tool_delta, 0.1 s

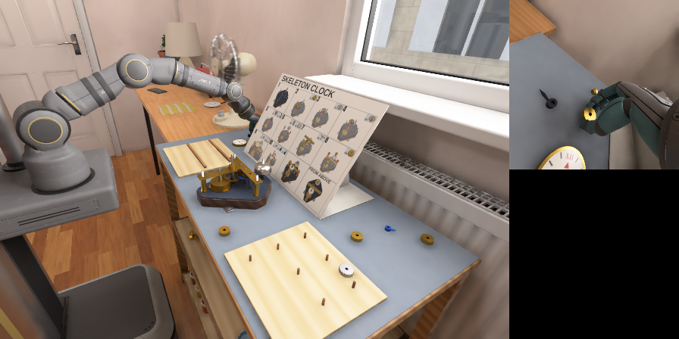R 22 415 970, 0 100 0, 97 0 23, 21, tips 13 21 104, 20 55 105, 6 54 105. Base. Camera 428, 0 50 87, 100 -1 0

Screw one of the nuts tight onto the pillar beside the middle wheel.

R500500500500500500485t500505499i500499500m500497499 B500500500
